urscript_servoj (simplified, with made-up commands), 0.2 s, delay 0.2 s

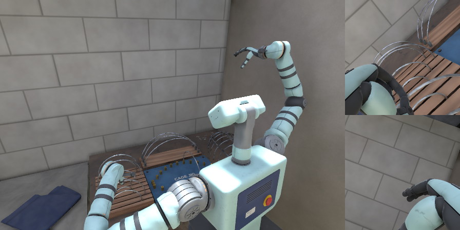R joints 137 97 -60 90 -118 99 -160, 378 -351 687, 62 35 -70, 78 -28 55, 81, tips 13 -10 103, 18 89 104, 3 90 105. L joints 10 73 0 121 88 -73 45, 440 341 125, 5 -14 -99, -98 20 -8, 0, tips 15 -33 90, 16 -44 91, 5 -36 55. Torso joints 289. Base. Camera -331 513 827, 78 -48 -40, -53 -85 0
right: servoj([2.3840, 1.7013, -1.0489, 1.5699, -2.0551, 1.7240, -2.7871])
right: rq_move(0)
right: set_thumb([0.013, -0.010, 0.103])
right: set_index([0.018, 0.089, 0.104])
right: set_middle([0.003, 0.090, 0.105])
left: servoj([0.1711, 1.2660, 0.0040, 2.1083, 1.5424, -1.2805, 0.7889])
left: rq_move(255)
left: set_thumb([0.015, -0.033, 0.090])
left: set_index([0.016, -0.044, 0.091])
left: set_middle([0.005, -0.036, 0.055])
set_torso([0.289])
set_base([0.000, 0.000, 0.0000])

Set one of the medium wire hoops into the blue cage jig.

right: servoj([2.3840, 1.7011, -1.0490, 1.5690, -2.0550, 1.7238, -2.7877])
left: servoj([0.2914, 1.3327, 0.0366, 2.0428, 1.8544, -1.3581, 0.5781])
left: set_thumb([0.018, -0.051, 0.077])
left: set_index([0.020, -0.027, 0.078])
left: set_middle([0.005, -0.037, 0.053])
set_base([0.000, 0.000, 0.0001])
